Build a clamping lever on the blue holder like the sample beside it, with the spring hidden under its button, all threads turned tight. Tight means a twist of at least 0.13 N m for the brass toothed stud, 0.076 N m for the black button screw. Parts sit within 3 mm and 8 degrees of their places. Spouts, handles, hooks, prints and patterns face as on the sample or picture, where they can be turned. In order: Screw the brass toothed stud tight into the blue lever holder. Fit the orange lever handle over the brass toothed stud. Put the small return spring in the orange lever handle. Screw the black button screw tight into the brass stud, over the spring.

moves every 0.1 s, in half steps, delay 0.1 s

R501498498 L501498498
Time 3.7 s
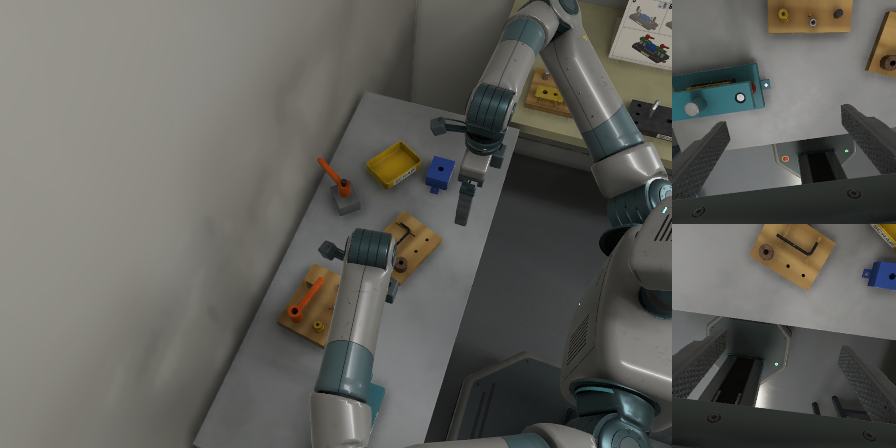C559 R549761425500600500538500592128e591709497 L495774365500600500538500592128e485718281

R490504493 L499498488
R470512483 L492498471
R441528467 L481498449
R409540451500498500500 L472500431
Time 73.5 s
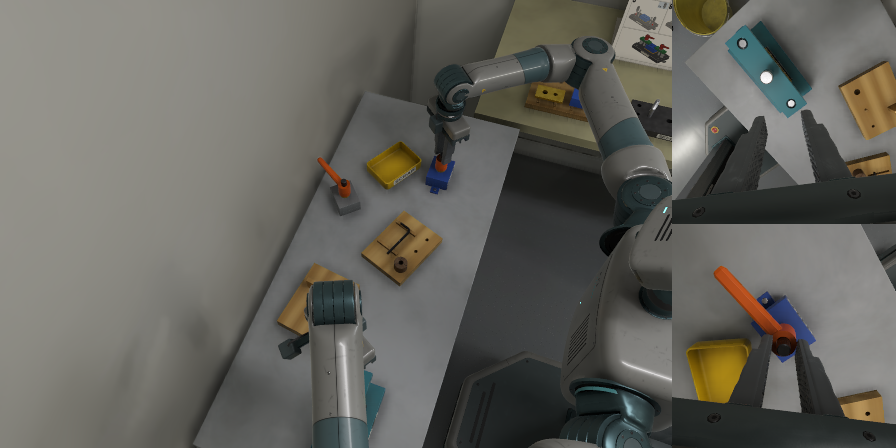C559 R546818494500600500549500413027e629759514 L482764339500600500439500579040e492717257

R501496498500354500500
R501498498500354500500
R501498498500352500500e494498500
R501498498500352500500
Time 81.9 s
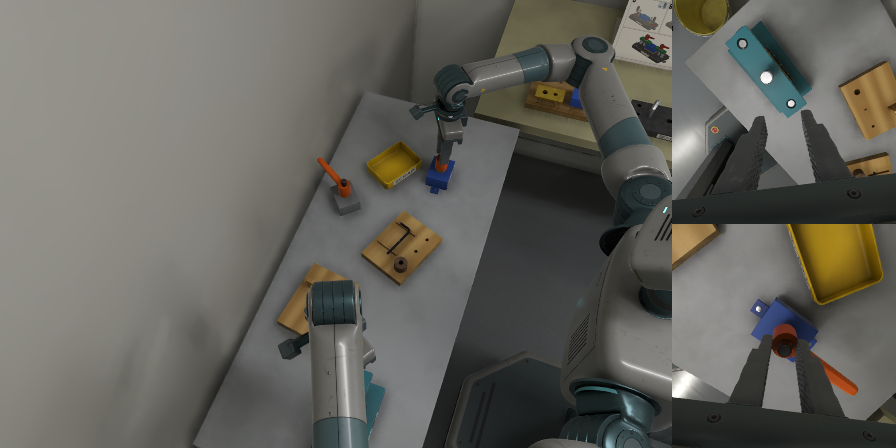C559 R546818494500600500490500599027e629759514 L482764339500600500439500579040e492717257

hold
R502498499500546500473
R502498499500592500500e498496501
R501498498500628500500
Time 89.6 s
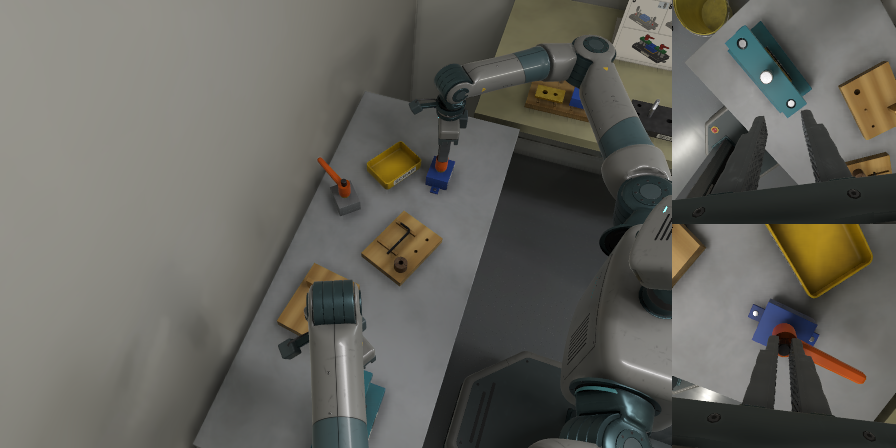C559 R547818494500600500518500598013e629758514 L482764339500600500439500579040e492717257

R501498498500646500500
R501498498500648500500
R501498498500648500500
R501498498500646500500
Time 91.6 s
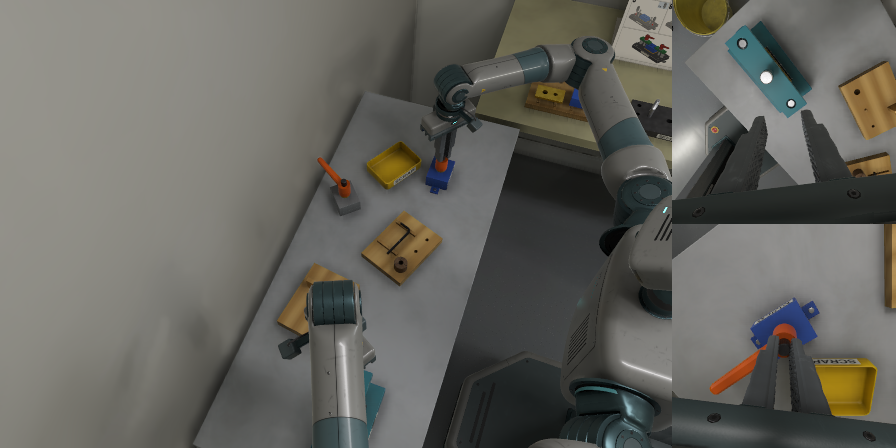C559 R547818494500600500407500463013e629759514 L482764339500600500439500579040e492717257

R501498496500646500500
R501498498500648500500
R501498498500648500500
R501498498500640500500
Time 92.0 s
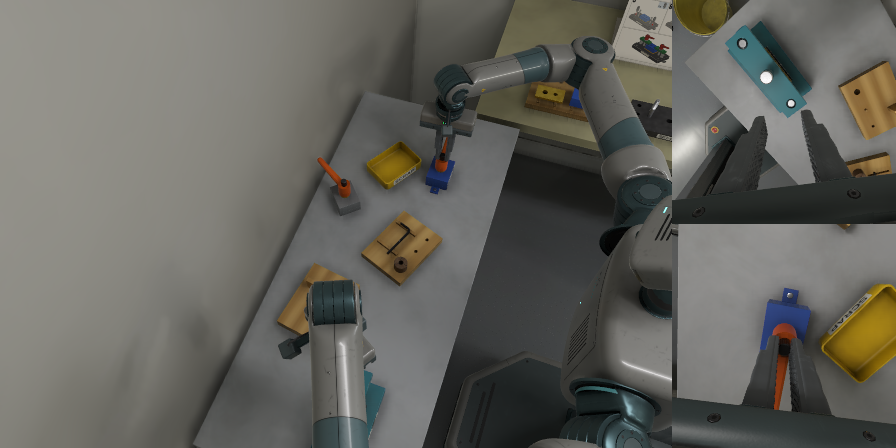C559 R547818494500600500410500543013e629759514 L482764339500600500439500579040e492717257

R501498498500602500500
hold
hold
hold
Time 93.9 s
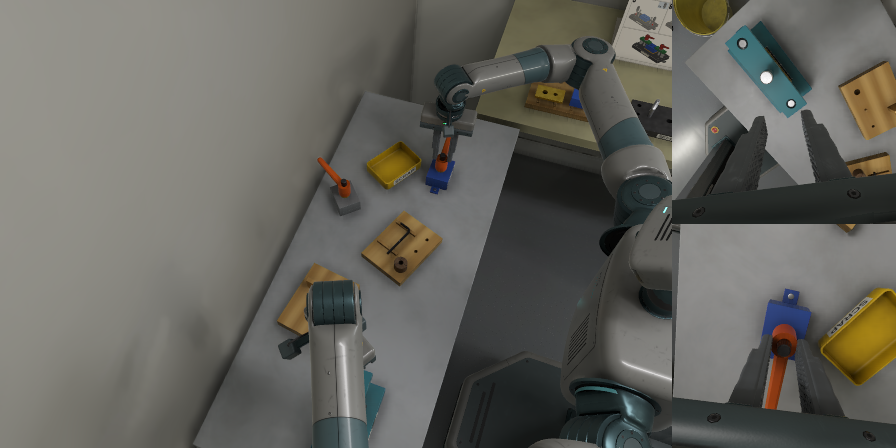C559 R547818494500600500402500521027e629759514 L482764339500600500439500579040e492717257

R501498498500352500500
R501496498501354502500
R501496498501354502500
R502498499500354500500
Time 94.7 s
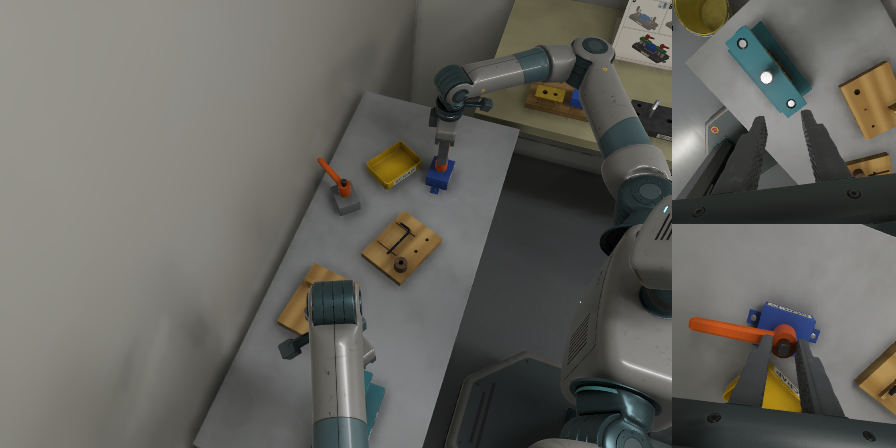C559 R547818494500600500488500401027e629759514 L482764339500600500439500579040e492717257

R501498498500352500500
R501498498500354500500e498498501
R501498498500354500500
R502496499500354500500
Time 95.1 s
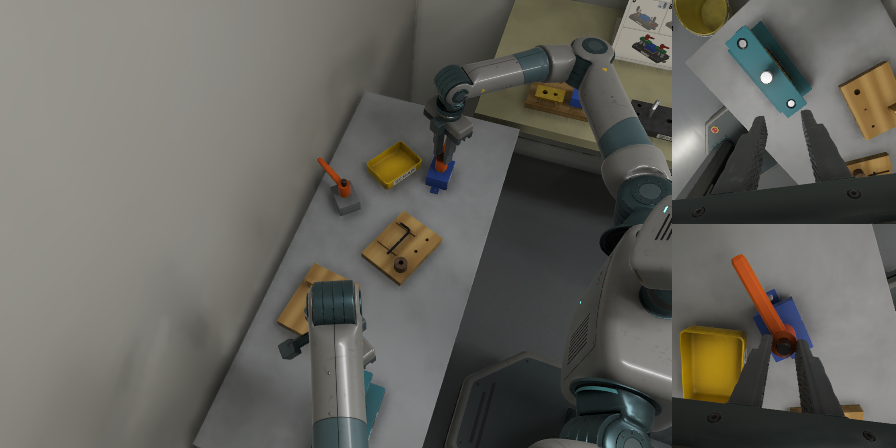C559 R546818494500600500565500424027e629759514 L482764339500600500439500579040e492717257

R501496498500354500500
R501498498500354500500
R501498498500354500500e498498501
R501498498500352500500
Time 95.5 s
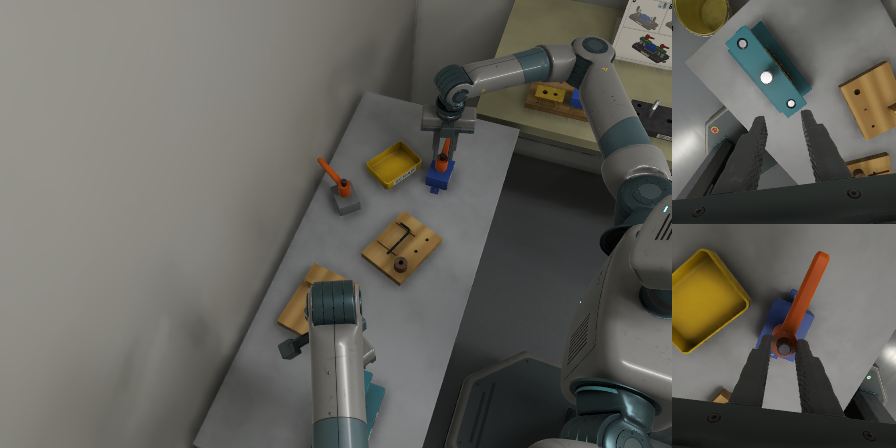C559 R547818494500600500600500497027e629759514 L482764339500600500439500579040e492717257

R502496499500352500500
R502498499500354500500
R502498499500354500500
R501498498500354500500e492494500
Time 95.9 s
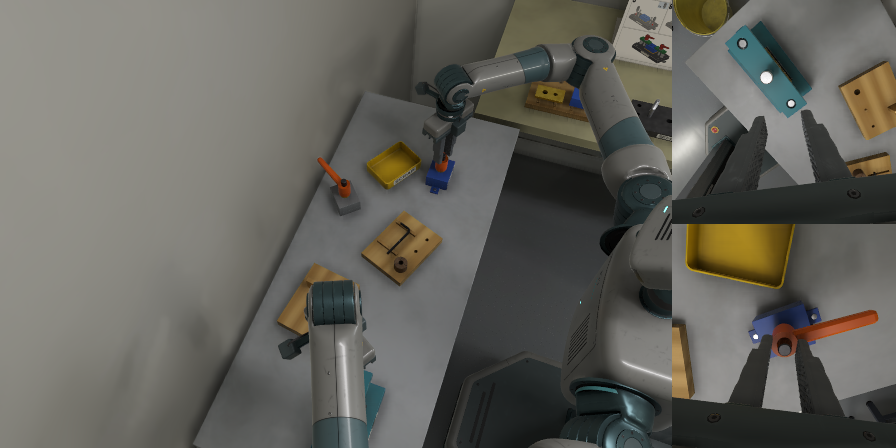C559 R546818494500600500570500572027e629759514 L482764339500600500439500579040e492717257

R501496498500360500500
R501496498500400500500
R501496498500444500500
hold
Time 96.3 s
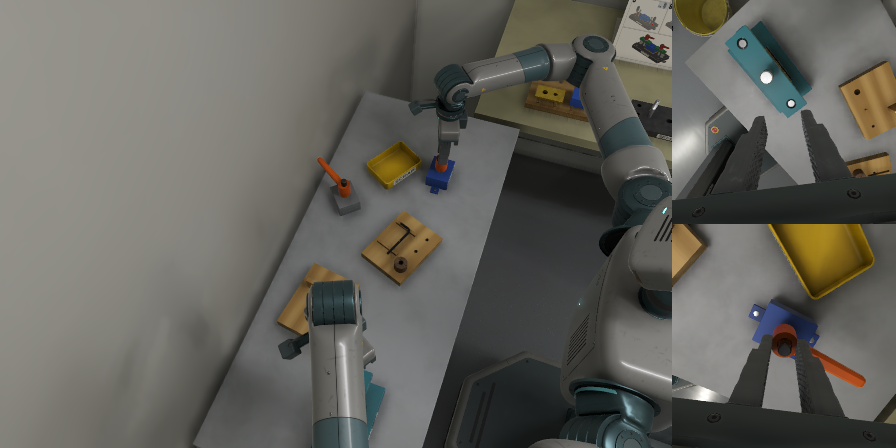C559 R546818494500600500500500600027e629758514 L482764339500600500439500579040e492718257

hold
hold
hold
R502498499500546500473
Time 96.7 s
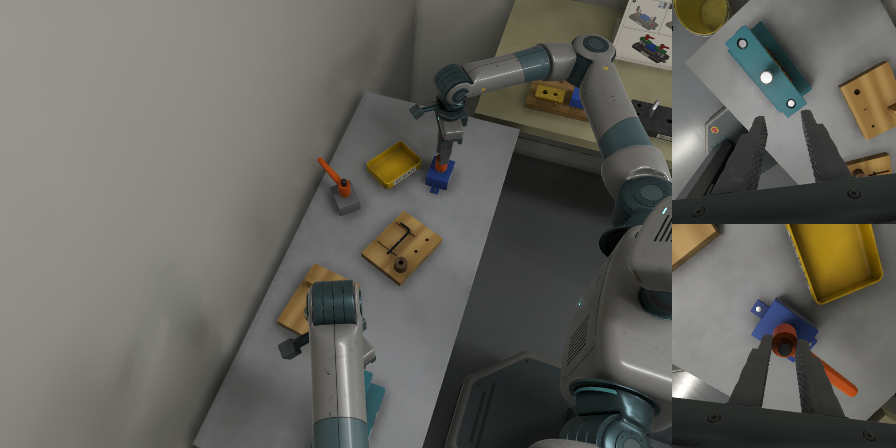C559 R546818494500600500491500600027e629758514 L482764339500600500439500579040e492718257

R502498499500592500500
R501498498500628500500
R501498498502642499500
R501498498500644500500
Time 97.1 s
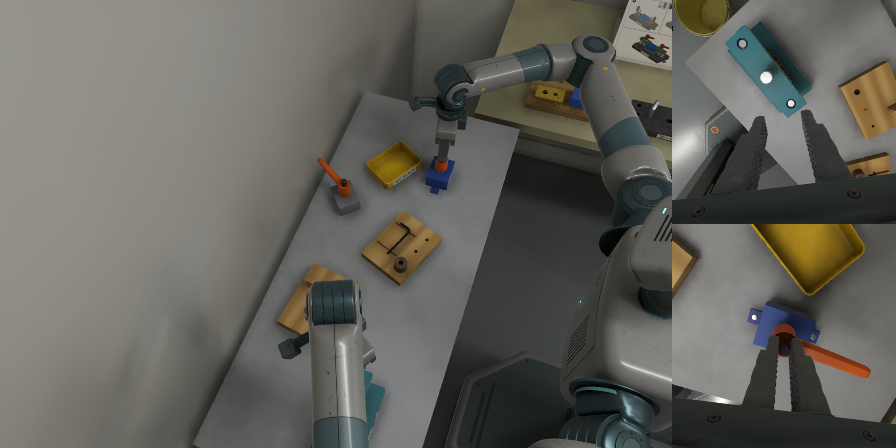C559 R546818494500600500529500596013e629758514 L482764339500600500439500579040e492718257

R501498498500646500500e494496500
R501498498500646500500
R501498498500646500500
R501498498500646500500
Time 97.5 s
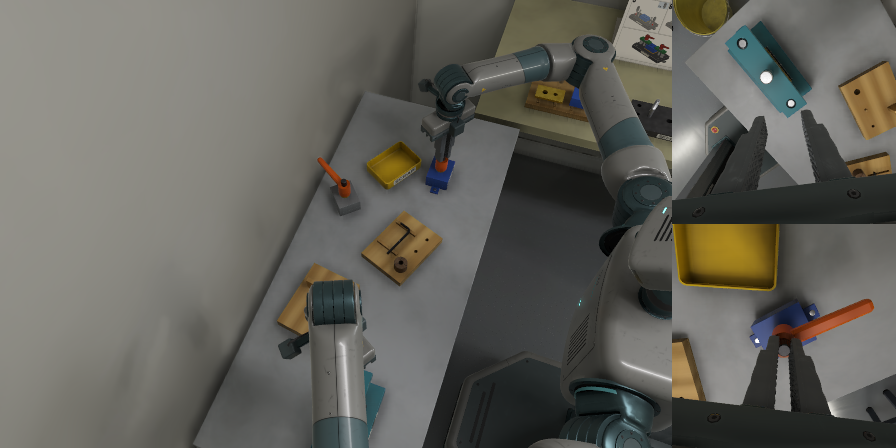C559 R546818494500600500590500544013e629758514 L482764339500600500439500579040e492718257

R501498496500646500500
R501498496500646500500
R501498496500646500500
R501498496500648500500
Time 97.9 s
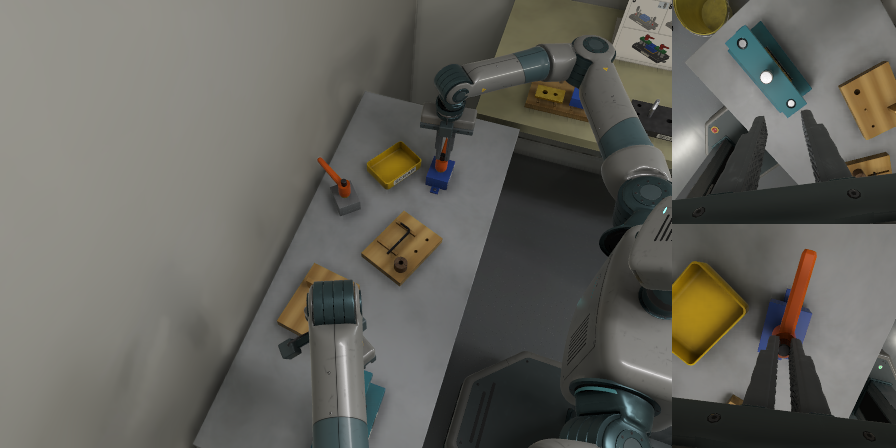C559 R547818494500600500593500464013e629759514 L482764339500600500439500579040e492718257

R501498498500648500500e494496500
R502498499500648500500
R504498499500648500500
R504498499500648500500
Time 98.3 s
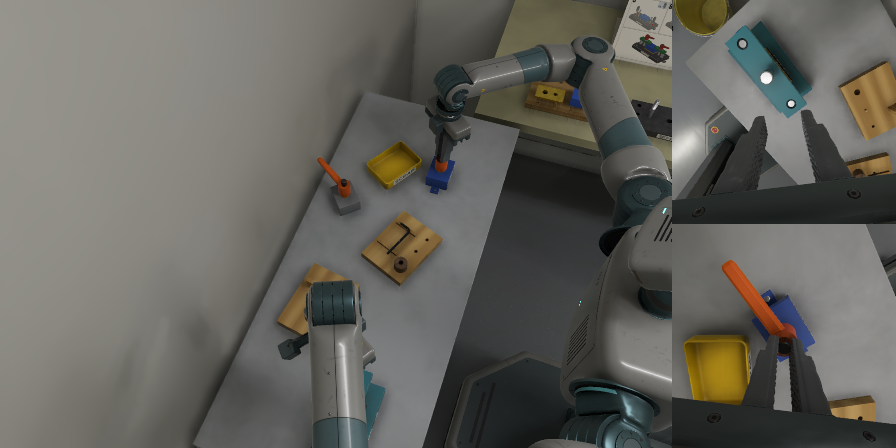C559 R546818494500600500538500407014e629758514 L481764339500600500439500579040e492718257

R503498497500648500500
R501498498500648500500
R501498498500648500500
R499498498500648500500e494498500
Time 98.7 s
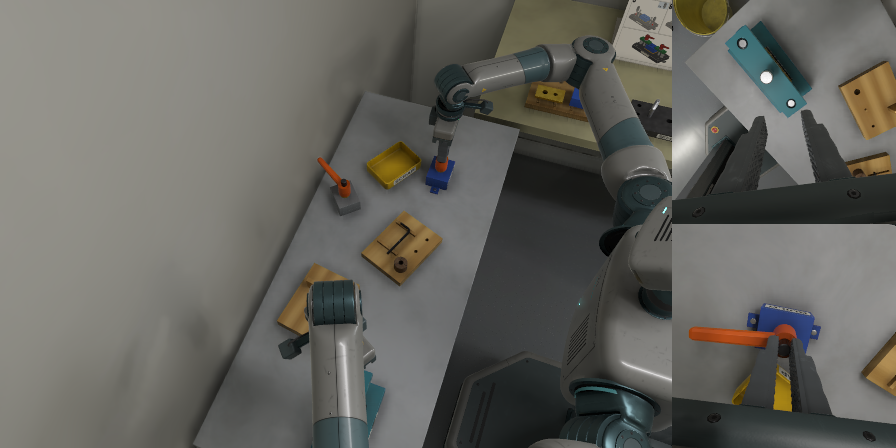C559 R547818494500600500458500409014e629759514 L482764339500600500439500579040e492718257

R501498498500648500500
R501498498500648500500
R501498498500648500500
R501498498500650500500
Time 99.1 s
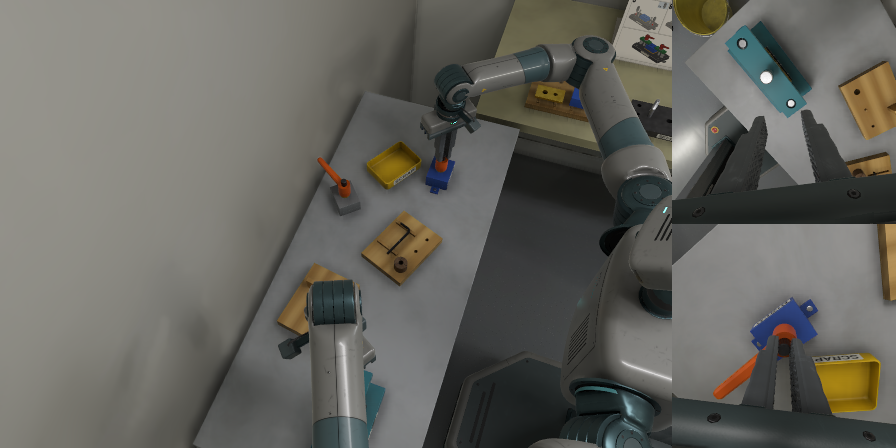C559 R547818494500600500405500470014e629759514 L482764339500600500439500579040e492717257

R501498498500648500500
R501498498500648500500e494498500
R501498498500640500500
R502498499500604500500
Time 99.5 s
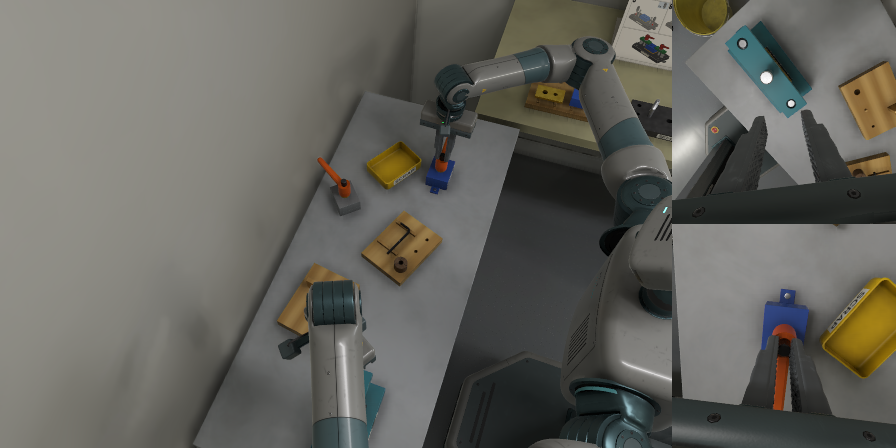C559 R546818494500600500413500549014e629759514 L482764339500600500439500579040e492717257

hold
hold
hold
hold
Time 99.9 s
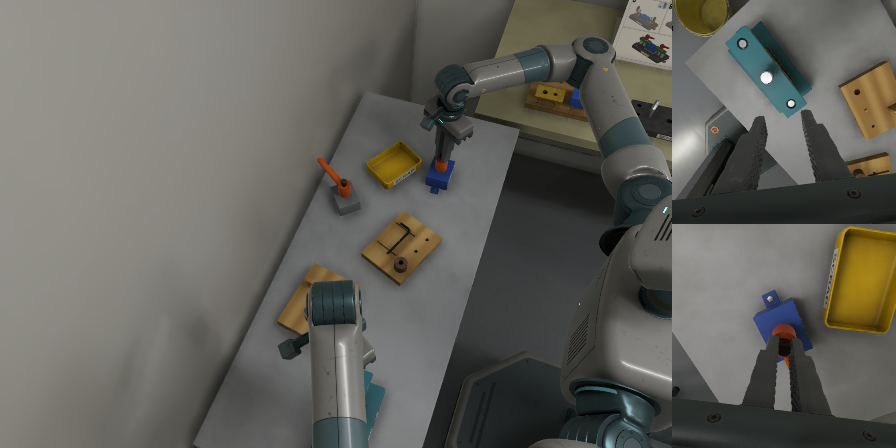C559 R546818494500600500442500582013e629759514 L482764339500600500439500579040e492717257

hold
R501498498500502500514
hold
hold
R501498498
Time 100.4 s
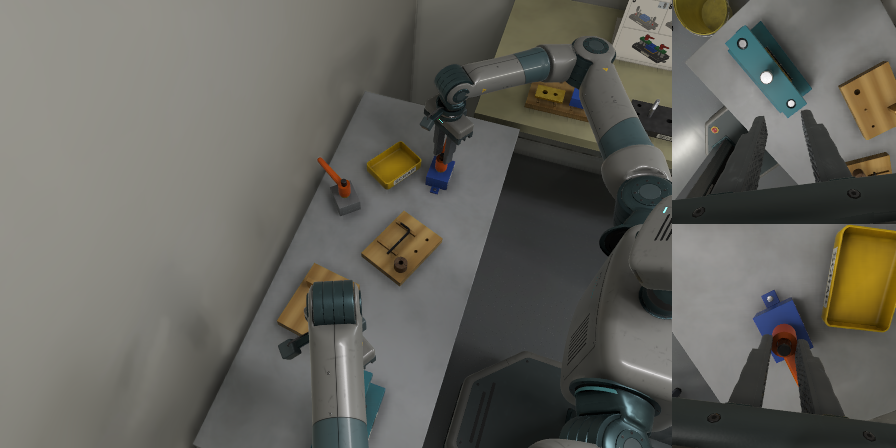C559 R547818494500600500443500582027e629759514 L482764339500600500439500579040e492717257

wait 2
R501476498
R501452498500500500540
R501416498500500500540
R501392498500500500540
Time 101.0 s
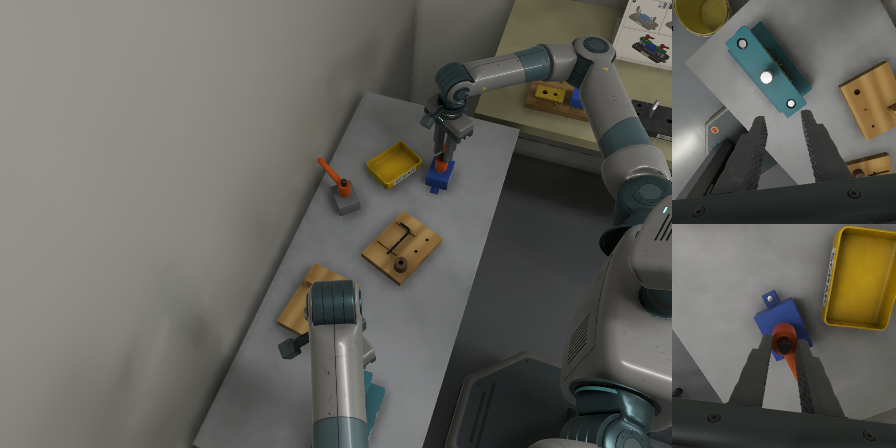C559 R546816494499600500444500583029e629758514 L482764339500600500439500579040e492717257

R501380498500500500520
R501384498
R502402499e477458498 Le499502502
R502424499e485454498
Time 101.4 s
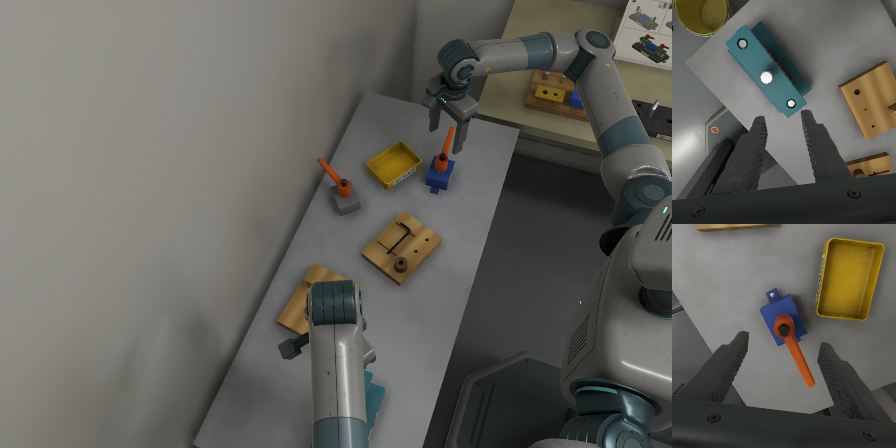C559 R546798494499600500444500583080e626753514 L482764339500600500439500579040e492717257

R502452499
hold
hold
hold
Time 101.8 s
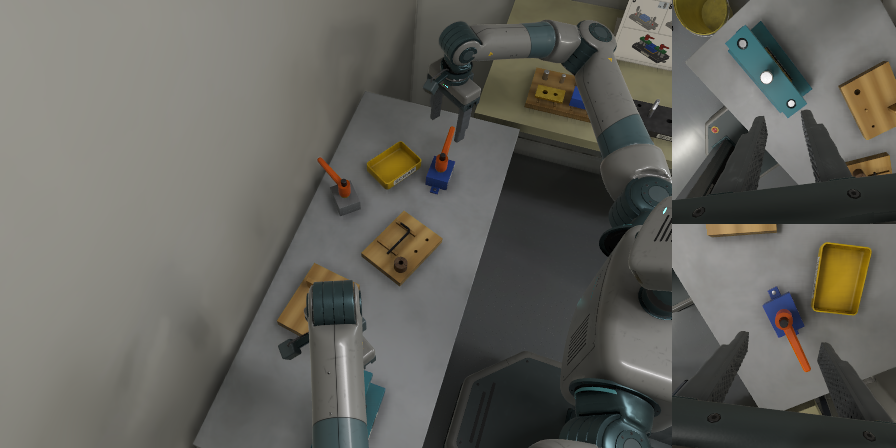C559 R547788494500600500444500583080e625748514 L482764339500600500439500579040e492717257

R501498498
hold
hold
hold
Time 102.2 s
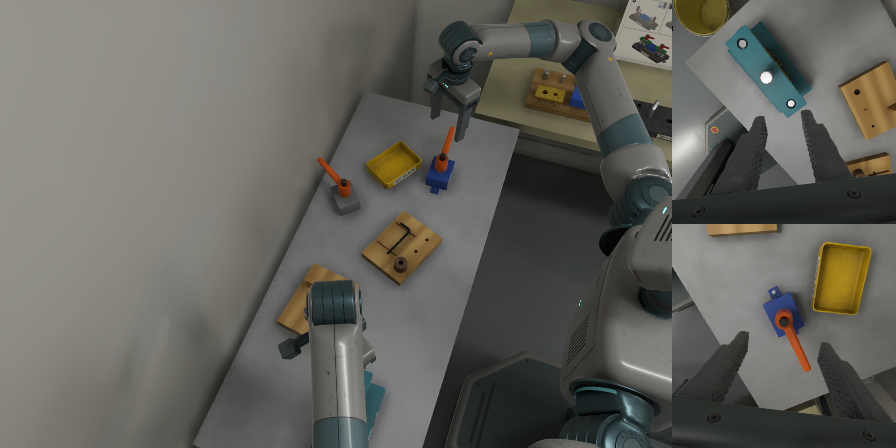C559 R547788494500600500444500583080e625747514 L482764339500600500439500579040e492717257

hold
hold
hold
hold
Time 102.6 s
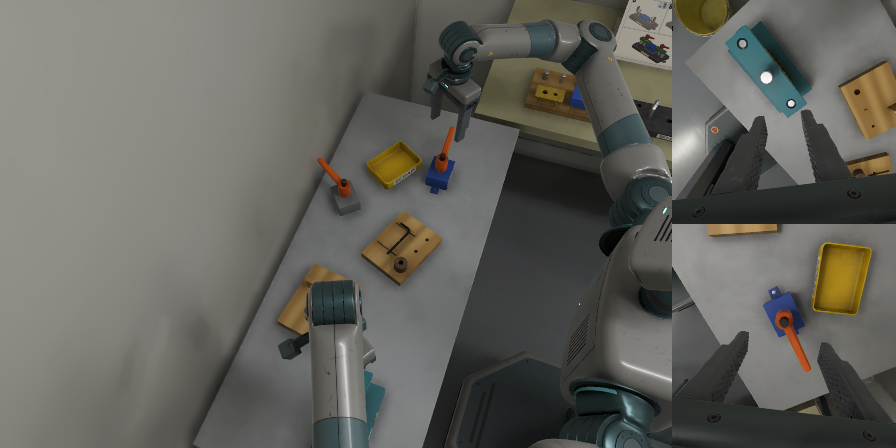C559 R547788494500600500444500583080e625747514 L482764339500600500439500579040e492717257

done
